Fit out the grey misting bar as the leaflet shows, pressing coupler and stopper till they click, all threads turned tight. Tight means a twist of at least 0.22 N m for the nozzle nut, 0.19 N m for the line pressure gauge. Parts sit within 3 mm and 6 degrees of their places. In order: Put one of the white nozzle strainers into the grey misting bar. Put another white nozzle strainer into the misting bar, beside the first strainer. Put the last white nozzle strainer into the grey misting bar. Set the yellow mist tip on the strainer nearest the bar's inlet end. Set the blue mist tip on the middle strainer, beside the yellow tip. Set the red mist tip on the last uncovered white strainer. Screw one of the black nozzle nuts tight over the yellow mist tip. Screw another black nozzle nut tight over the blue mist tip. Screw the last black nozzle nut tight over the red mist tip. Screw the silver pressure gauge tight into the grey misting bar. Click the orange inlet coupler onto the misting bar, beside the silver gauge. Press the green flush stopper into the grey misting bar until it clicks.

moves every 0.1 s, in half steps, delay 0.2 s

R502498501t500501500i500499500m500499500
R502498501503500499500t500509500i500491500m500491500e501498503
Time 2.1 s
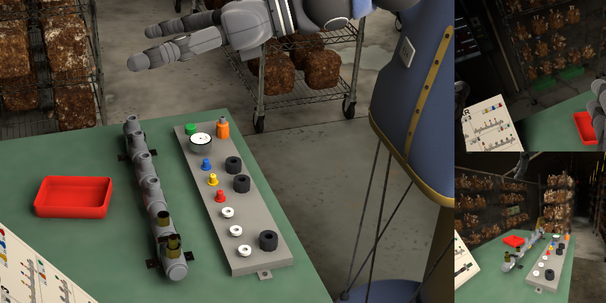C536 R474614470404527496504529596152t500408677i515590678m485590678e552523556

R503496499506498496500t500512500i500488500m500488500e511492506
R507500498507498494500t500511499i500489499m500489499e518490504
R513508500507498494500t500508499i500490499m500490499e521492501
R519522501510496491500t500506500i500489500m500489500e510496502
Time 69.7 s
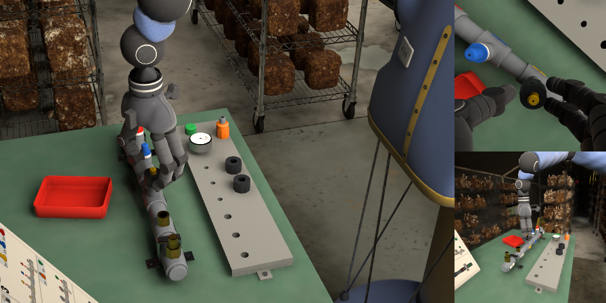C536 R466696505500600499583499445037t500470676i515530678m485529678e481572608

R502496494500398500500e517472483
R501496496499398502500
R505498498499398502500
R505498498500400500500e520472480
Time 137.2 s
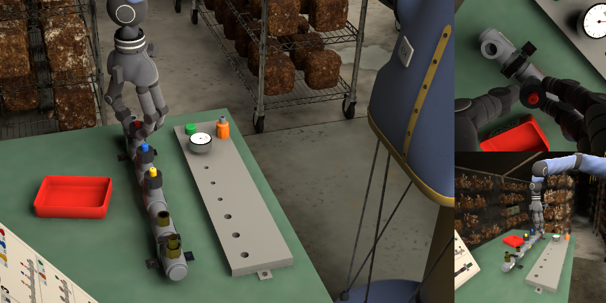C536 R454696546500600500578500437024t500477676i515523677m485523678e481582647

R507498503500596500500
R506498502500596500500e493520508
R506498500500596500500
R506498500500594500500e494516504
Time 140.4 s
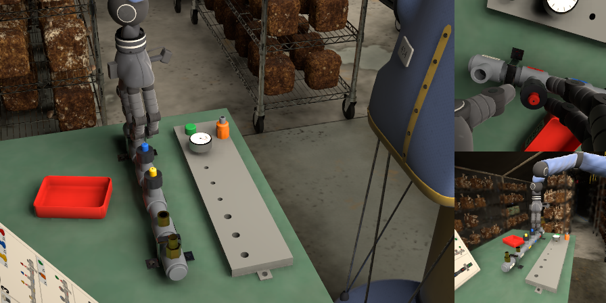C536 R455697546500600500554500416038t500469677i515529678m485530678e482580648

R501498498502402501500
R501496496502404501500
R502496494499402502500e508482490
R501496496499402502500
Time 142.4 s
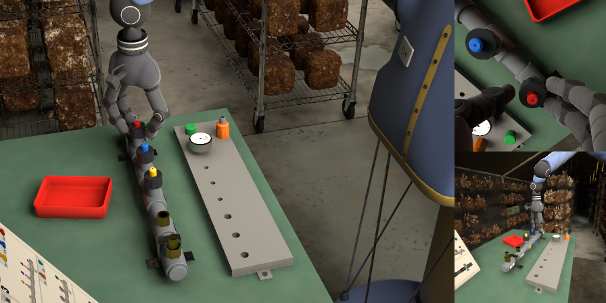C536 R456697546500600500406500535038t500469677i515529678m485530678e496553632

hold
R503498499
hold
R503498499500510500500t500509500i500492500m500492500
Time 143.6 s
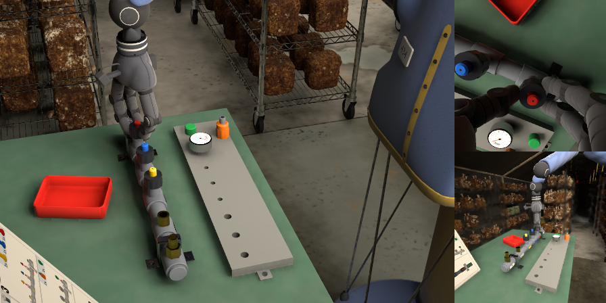C536 R456697545500600500453500588024t500477675i515524677m485523677e491561637

R500494500498602499500e484528513
R498496499498600499500
R500496500500602500500
R500496500500602500500e487526512
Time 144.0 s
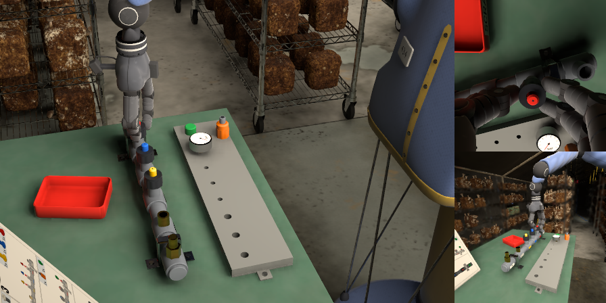C536 R455697545500600500517500599024t500476675i515523677m485522677e489564639

R499496502500600500500
R499496502500600500500
R500496504500602500500e488526515
R500496504500602500500
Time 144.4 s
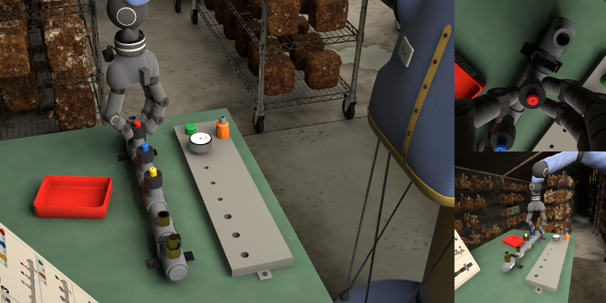C536 R455697545500600501579500561024t500476675i515523677m485522677e486570641

R500496504500600500500e491522514
R502496505500600500500
R502496505499602502500
R503496503499600502500e491524514
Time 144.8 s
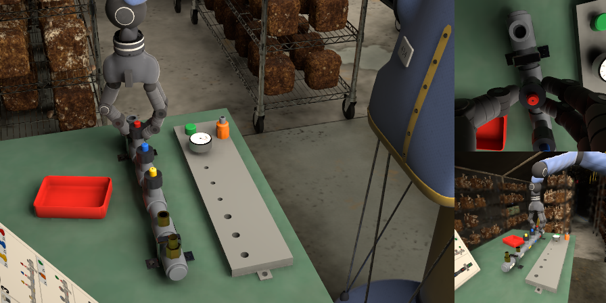C536 R454697545501600500600499491024t500477675i515523677m485523677e484575644

R505496504500598500500
R505496504500596500500e492520505
R505496504500596500500
R507496503500596500500e493520508
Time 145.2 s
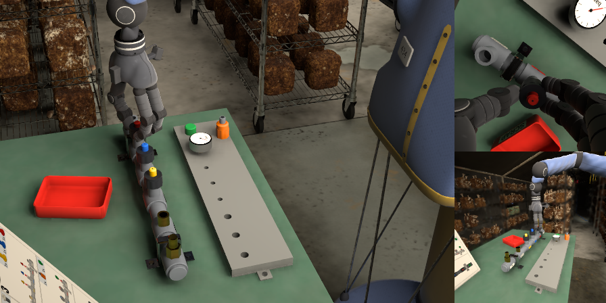C536 R455697546500600500568500427024t500477675i515523677m485523677e482580647

R507496503500596500500e493518506
R507496503501596498500e492520504
R508496501501596498500e492522505
R506496500500596500500e492520504
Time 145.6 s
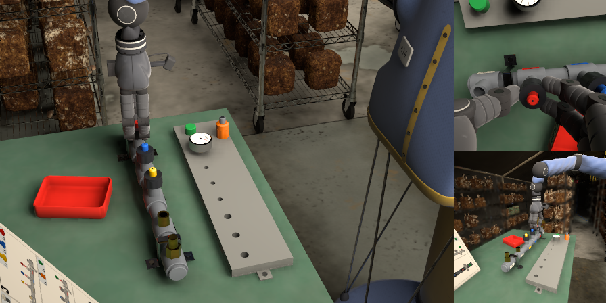C536 R455697546500600500503500400024t500477675i515524678m485523677e481583648

R507496498500596500500
R507496498500596500500
R507496498501596498500e492518499
R505496498501596498500
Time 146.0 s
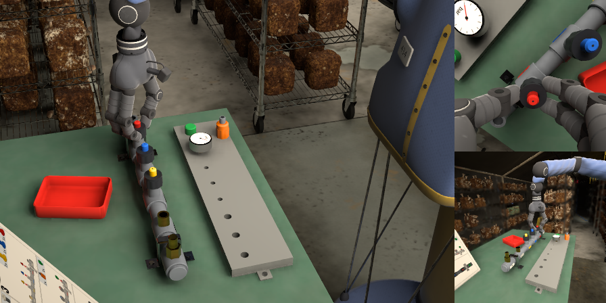C536 R456697546500600499438499422024t500477675i515524678m485523677e479587650

R505496498500588500500
R505496498500552500500e497508497
R504496500501518498500
hold
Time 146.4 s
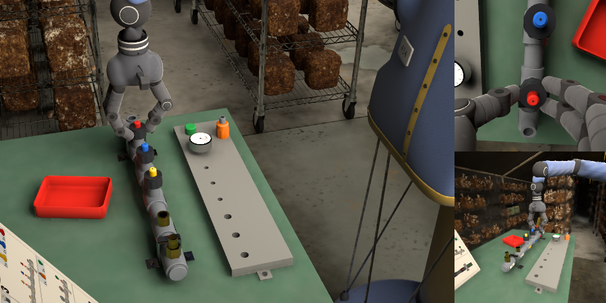C536 R456697546499600499403499475024t500478675i515524678m485523677e478591650

Rt500522490i500480492m500481493
R503498499500500500500
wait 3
R503496499500504500500t500518493i500484495m500485495e501494496
R504494500502506501500t500507497i500494498m500494498e504486495
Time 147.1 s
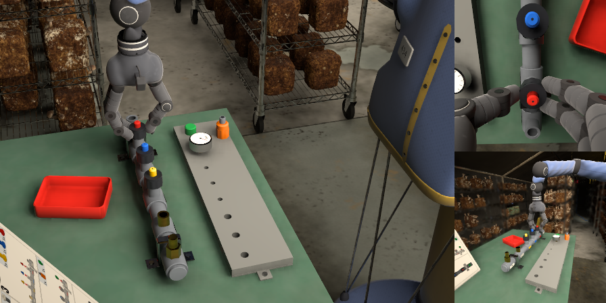C536 R456697546500600499402500479024t500477675i515524677m485523677e478591650

R504494500502490501500t500499500i500501500m500501500e504488495
R504496500500468500500t500498500i500502500m500502500
R502496501500438500500t500497500i500502500m500503500e504492501
R502496501500414500500t500497500i500502500
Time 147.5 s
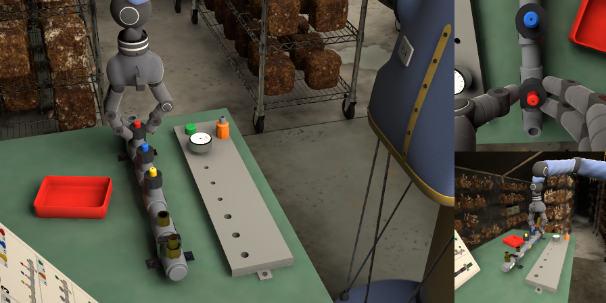C536 R456697546499600500402500478026t500476676i515525678m485524677e478588649

R502496501502404501500m500502500e505484498
R500498500502404501500i500500499
R501496498499404502500e507484498
R500498500499402502500
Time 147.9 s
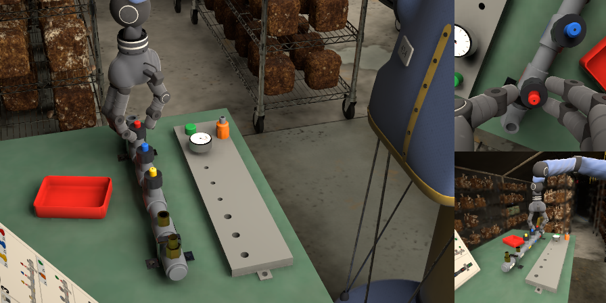C536 R456697547500600500429500430033t500473676i515529678m485527678e480585649

R500496500499404502500
R500498500502404501500t500499500e507486494
R499496497502404501500t500498500m500501500
R500496496501402503500e507482492
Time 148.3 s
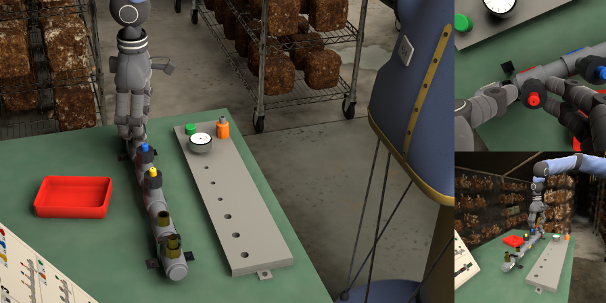C536 R455697547499600499492499400033t500472676i515528677m485528678e481582649

R501496498499402502500
R501498498500402500500t500499501i500501501e507482494
R501498498502404501500t500499501
R502496494501404503500
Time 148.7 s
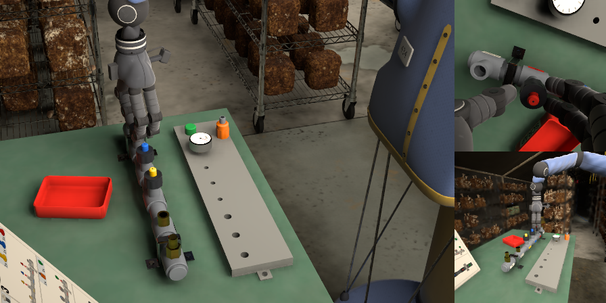C536 R455697546500600499560499420036t500471676i515528677m485529678e483578647

R502496494499404502500e507484492
R501498496499402502500
R501498496501400503500m500501500e509480488
R503496497502400501500
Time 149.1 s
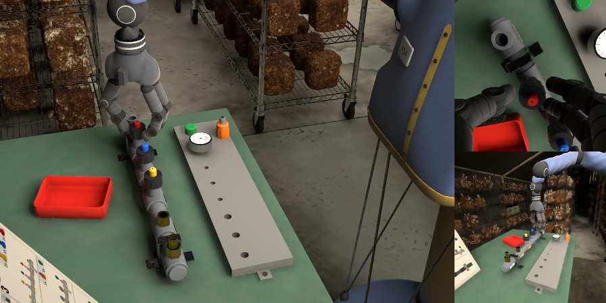C536 R455697546500600499598500478037t500470677i515530678m485529678e485573645

R504496495500400500500e509478486
R503498497500400500500
R503498497499398502500
R505496498499400502500e512478485
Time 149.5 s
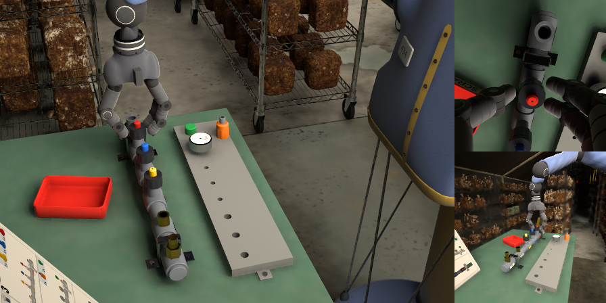C536 R455697545501600499587500549038t500470677i515530678m485530678e487568642

R505498498501398503500
R506496496501400503500
R505496498500398500500e512478485
R504498500500398500500
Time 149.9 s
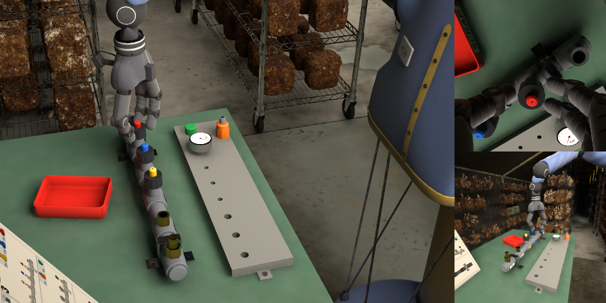C536 R455697545500600499530500595038t500470677i515530678m485530678e490563639

R504496500499400502500
R506498500501398503500e515476482
R504496500502398501500
R504496500502400501500
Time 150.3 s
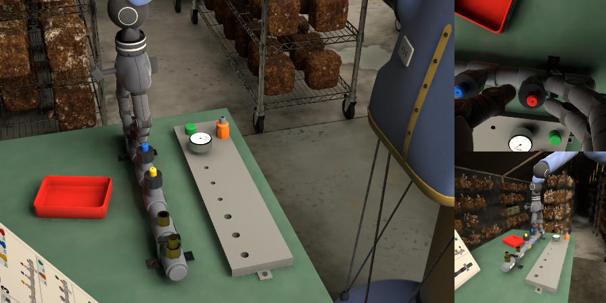C536 R456697545500600499449501586038t500470677i515530678m485530678e494556634

R504498501500400500500e515478484
R504498501499422502500
R502496501500462500500
R502496501500490500500
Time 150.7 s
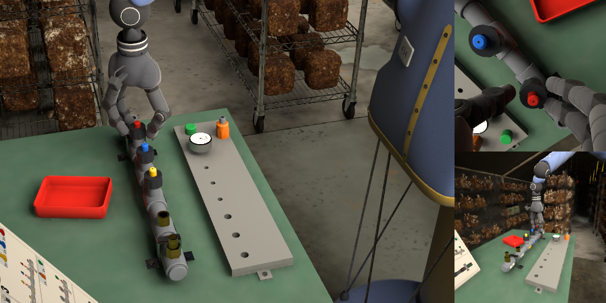C536 R456697545500600500407500537038t500470677i515530678m485530678e497551631

hold
R503498499
R503498497500510500500t500508500i500491500m500492500e488516508
R503498497500526500500t500511500i500488500m500489500e482524514
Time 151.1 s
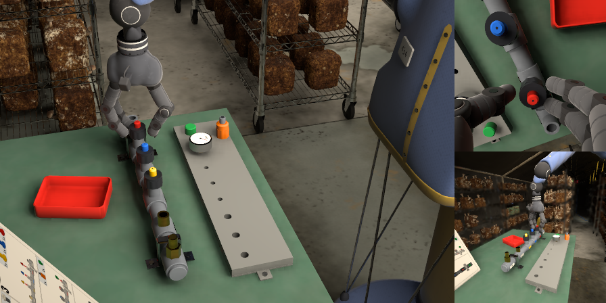C536 R456697546500600500402500520038t500470677i515530678m485530678e498550630

R501498498500550500500t500504500i500494500m500493500
R503498497500576500500t500504498i500496498m500498499
R503498497500594500500t500515493i500489495m500491496
R501498496500602500500t500525488i500482492m500483493e480532514
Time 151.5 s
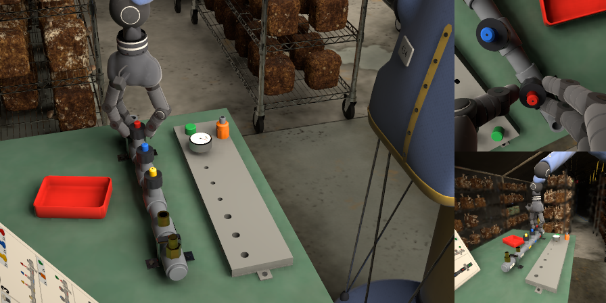C536 R456697545500600500411500545027t500475677i515524679m485524678e495554634

R501498498500600500500i500481492
R501496498500600500500t500525489i500479492m500481493e482528513
R498496499501602498500
R498496499500602500500i500479493
